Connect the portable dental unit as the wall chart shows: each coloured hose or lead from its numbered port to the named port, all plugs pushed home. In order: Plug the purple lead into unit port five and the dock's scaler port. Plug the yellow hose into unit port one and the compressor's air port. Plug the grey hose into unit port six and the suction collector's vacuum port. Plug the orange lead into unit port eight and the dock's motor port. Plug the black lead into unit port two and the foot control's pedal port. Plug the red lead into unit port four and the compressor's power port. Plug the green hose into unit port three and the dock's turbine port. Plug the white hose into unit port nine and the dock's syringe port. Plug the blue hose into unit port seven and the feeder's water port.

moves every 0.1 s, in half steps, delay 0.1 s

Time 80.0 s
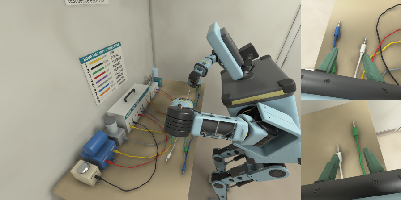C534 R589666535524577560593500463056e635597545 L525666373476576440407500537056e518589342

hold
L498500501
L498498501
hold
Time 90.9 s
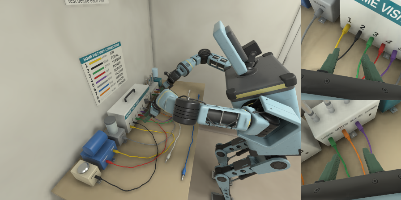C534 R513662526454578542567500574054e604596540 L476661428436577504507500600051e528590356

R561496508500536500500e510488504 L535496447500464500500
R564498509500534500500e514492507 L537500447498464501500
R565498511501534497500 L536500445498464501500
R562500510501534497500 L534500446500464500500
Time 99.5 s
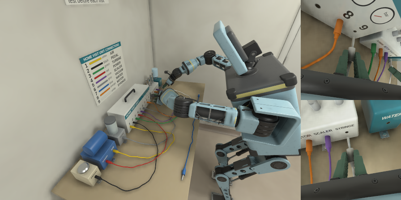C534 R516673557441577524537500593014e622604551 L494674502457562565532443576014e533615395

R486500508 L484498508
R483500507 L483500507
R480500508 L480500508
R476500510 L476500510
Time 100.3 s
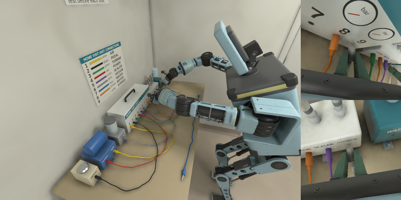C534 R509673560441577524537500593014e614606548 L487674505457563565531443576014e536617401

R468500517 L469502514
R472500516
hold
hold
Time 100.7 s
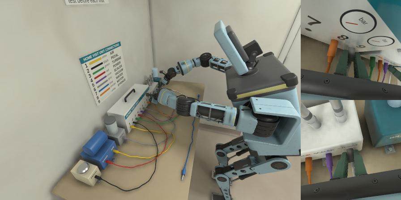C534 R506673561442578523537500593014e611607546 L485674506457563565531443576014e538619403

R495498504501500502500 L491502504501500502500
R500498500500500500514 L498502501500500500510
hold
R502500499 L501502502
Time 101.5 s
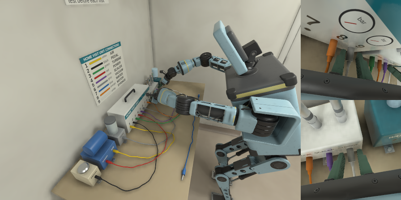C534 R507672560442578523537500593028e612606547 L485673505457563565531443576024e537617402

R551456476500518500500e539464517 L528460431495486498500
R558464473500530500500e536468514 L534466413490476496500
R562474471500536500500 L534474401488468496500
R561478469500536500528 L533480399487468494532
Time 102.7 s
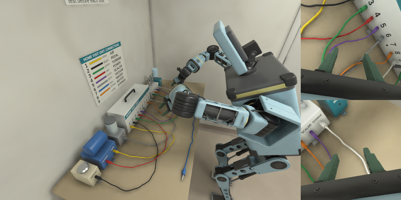C534 R545660541468577555587500550056e625594551 L506661442439578514474464589056e529589366

R554500468501530497500 L529500388484468493500
R556502467499530498500 L527500388485466495500
R554504468499530498500e487492494 L527502388487466494500
R554504468499530498500 L528502386486466493500
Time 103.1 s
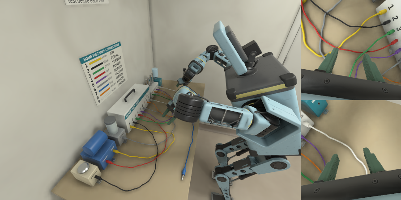C534 R558660534481577561596500529056e623593550 L512661418442581492451473583056e529585356

R554504468500530500500 L528502386484468493500
R556506467500530500500 L527504388484468493500
R554506468499530498500 L527506388485468495500e511500446
R554508468499530498500 L527506388485468495500e513500441
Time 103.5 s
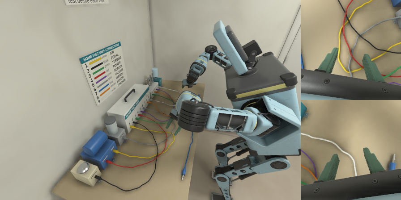C534 R570660527495577564600500507056e620593548 L518662394450582471432484571056e531585343

R555510465500530500500e480494487 L529508388487466494500e515508436
R556512463500530500500e476480482 L529510389487466494500e518514432
R559514464499532498500e476488484 L529512389484468493500e520518432
R559518464499532498500 L529516394486470493500e524520435
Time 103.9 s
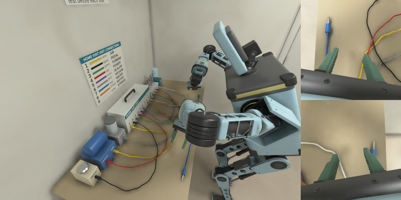C534 R580663521508577563599500487056e616591546 L524664372461580455418492556056e535586329

R557522465500530500500 L525520406488472496500
R552524469500526500500 L522522425490478497500
R529516482500516500500 L513514456495488498500
R509506494 L503504486497496499500
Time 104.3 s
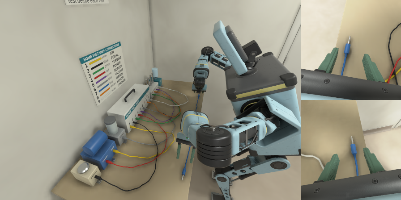C534 R594667512523577560593500464056e611594544 L530668351476577441407500538056e540591316

hold
L501500502
R501502504500500500468 L499504498500500500468
R507518519 L496520484500502500500
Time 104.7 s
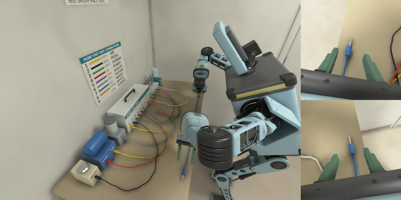C534 R594668512523577560593500463056e611595544 L530669350476577440407500537056e540592314

R514538535 L493536472e510540466
R513544533 L495542476e507544474
R508542520 L496542484
R504538509 L495538493e496528495
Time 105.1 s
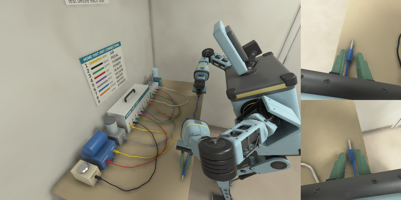C534 R596674518524577560593500463024e615599547 L529675346476577440407500538024e541598310

R501530504 L497530499e496530495
R500520500 L499522498
R500512500 L500514500
L500506500
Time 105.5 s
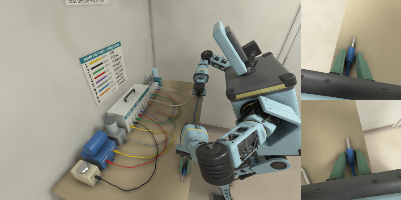C534 R597681519524577560593500463024e615603548 L528682345476576440407500538024e541604310

hold
R500502500
R500502500499500498476 L500504500502500499476
hold
L498504501
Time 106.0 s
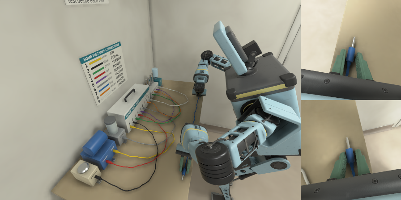C534 R597682519524576560593500463015e614603548 L529682345476576440407500538017e540604310

hold
hold
hold
R496472501e507474502 L497472510500502500500
R489440504500496500500 L495440519501504502500
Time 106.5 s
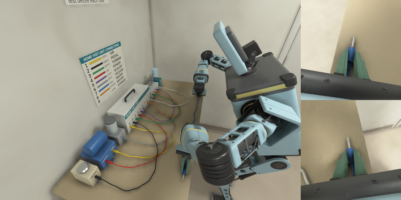C534 R597681519524576560593500463014e614603548 L529682345476576440407500538014e540604310

R478422511501484502500 L489424539503514501500
R471424520500470500500 L485424555503526501500
R461430533500464500500 L478428575503532501500
R453438540502464499500 L473440588504532500500
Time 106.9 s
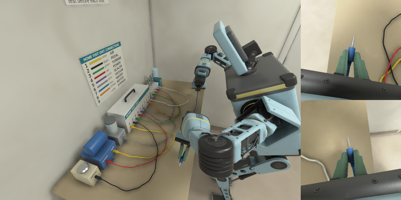C534 R591665522514577562598500478014e620593549 L526665355467577446414498551014e540597312

R449450544502466499500 L469452596504532500500e477456563
R447460545501468502500 L468460599505532502500e479460566
R446466549501468502500 L468466603505534502500e482468568
R446472549500468500500 L468474603505534502500e484476562
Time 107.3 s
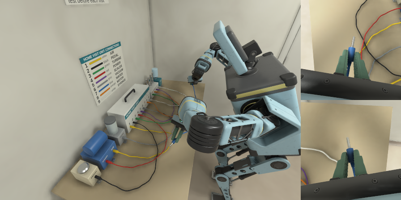C534 R581655531500577564600500501014e630588551 L520656373455578457427496568014e536588325

R446478549500468500500 L467480606505532502500e485482564
R446482549503468501500e534520515 L467484606505532502500
R445488552503468501500 L467488608505534502500
R445492552500468500500e526526511 L468490609505534502500
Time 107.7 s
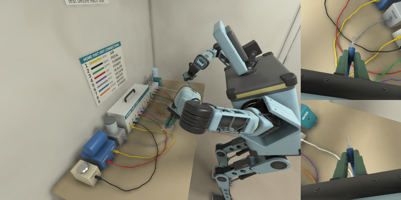C534 R568649543482577562596500528014e638590554 L512651399444579474449492585014e532583340

R445494552500468500500e524532512 L467496608504534500500
R446498549501470502500e518522508 L467498608505532502500
R446502549501470502500 L468502609507534502500
R446506549500468500500 L469506607505534502500
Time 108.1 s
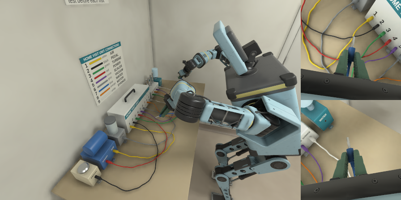C534 R556648555468577556587500549014e643595556 L505649424439579491472489595014e530583354

R446510549500468500500 L470508609505534502500e498512559
R448514548500468500500 L470514609505534502500
R450520548500468500500 L471520606505532502500
R449528546500468500500 L473528605507532502500
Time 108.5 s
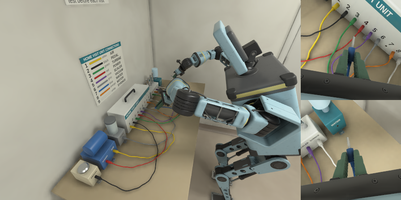C534 R546650564458577548575500566014e644597556 L499651445438578508494485599014e529587367

R450536543498468501500 L474534603507534502500
R453546540498466501500 L474544598505534502500
R458560536500464500500 L477558589505534502500e504546548
R462570530500464500500 L480568575505532502500
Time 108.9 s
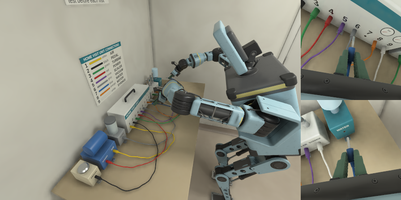C534 R534659575446577534553500585014e640601557 L493660470442576528522481596014e529596380

R471570520498472501500 L482568552505522502500
R478560511498484501500 L485562527503512501500
R488536503501492502500 L491536510500506500500
L496512501500502500500
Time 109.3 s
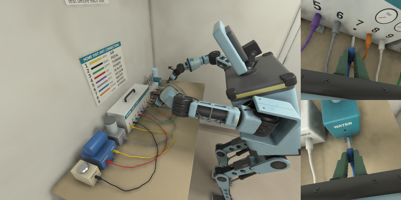C534 R528672580440577524537500593014e634607556 L489673480446575538536480591014e530607388

hold
L501502497
hold
R494500502499502498500 L494502500500502500500
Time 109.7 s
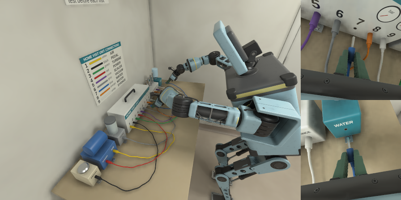C534 R528673580440576524537500593014e634608556 L489674480446575538536479591014e530608388

R484500504499504498500e480492493 L484500504500504500500
R480500504 L480498508500504500500
R481498505 L481500507
R485502506 L483500507
